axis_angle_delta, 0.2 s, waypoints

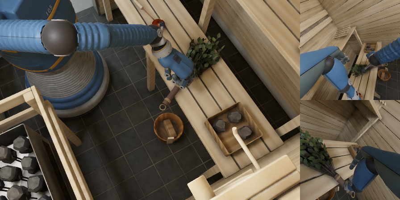R 801 -83 688, -1 -14 -99, 99 -14 1, 37, tips 26 31 198, 27 118 200, 10 70 119, -18 64 106. L 591 109 1086, 0 0 -100, -100 0 0, 154, tips 26 17 196, 37 -167 198, 7 -168 200, -22 -169 194. Camera 840 -692 1903, -11 36 -93, 96 29 0

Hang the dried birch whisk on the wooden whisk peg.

right position: 0.0 0.0 -1.3; rotation: 0.66 -0.25 -0.71 2.8; gripper: 3.7; thumb: 0.0 0.0 0.0; index: 0.0 0.0 0.0; middle: 0.0 0.0 0.0; ring: 0.0 0.1 0.0
left position: 0.0 0.0 0.0
